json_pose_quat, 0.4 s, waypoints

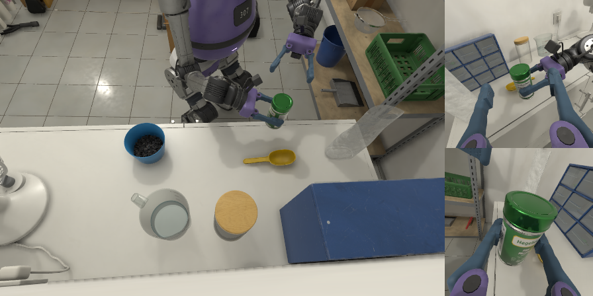R 563 -311 121, 84 49 -24, 50 -87 0, 54. L 524 -228 208, 37 -91 -21, -93 -38 0, 100. Camera 696 -781 742, -26 37 -89, 75 66 5
{"right": {"position": [0.563, -0.311, 0.121], "rotation": [0.159, -0.761, -0.205, -0.595], "gripper": 0.054}, "left": {"position": [0.524, -0.228, 0.208], "rotation": [0.351, 0.645, -0.432, 0.523], "gripper": 0.100}}

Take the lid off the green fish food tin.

{"right": {"gripper": 0.044}, "left": {"position": [0.533, -0.250, 0.197], "rotation": [0.357, 0.644, -0.431, 0.522], "gripper": 0.088}}
